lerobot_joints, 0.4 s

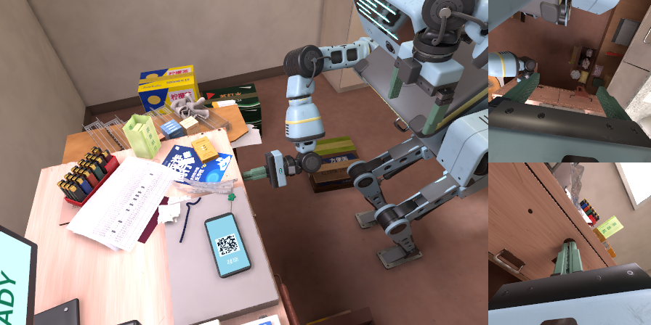R joints 149 -9 -143 97 -163 88 -99, 678 -1 132, 100 0 0, 0 -44 90, 2. L joints 35 144 51 97 152 -106 47, 367 228 485, 0 0 -100, 0 100 0, 110. Torso joints 168. Camera 785 655 914, -11 -67 -73, -97 24 -8
{"right_j1.pos": 148.8, "right_j2.pos": -8.9, "right_j3.pos": -143.0, "right_j4.pos": 97.0, "right_j5.pos": -162.6, "right_j6.pos": 88.0, "right_j7.pos": -98.7, "right_grip.pos": 2, "left_j1.pos": 35.1, "left_j2.pos": 144.1, "left_j3.pos": 51.2, "left_j4.pos": 97.4, "left_j5.pos": 152.1, "left_j6.pos": -106.3, "left_j7.pos": 47.0, "left_grip.pos": 100, "t1.pos": 167.5}

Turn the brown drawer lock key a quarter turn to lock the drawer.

{"right_j1.pos": 147.4, "right_j2.pos": -8.3, "right_j3.pos": -142.4, "right_j4.pos": 96.5, "right_j5.pos": -163.7, "right_j6.pos": 88.3, "right_j7.pos": -128.3, "right_grip.pos": 0, "left_j1.pos": 34.9, "left_j2.pos": 143.9, "left_j3.pos": 51.1, "left_j4.pos": 98.0, "left_j5.pos": 152.0, "left_j6.pos": -105.9, "left_j7.pos": 47.1, "left_grip.pos": 100, "t1.pos": 170.4}
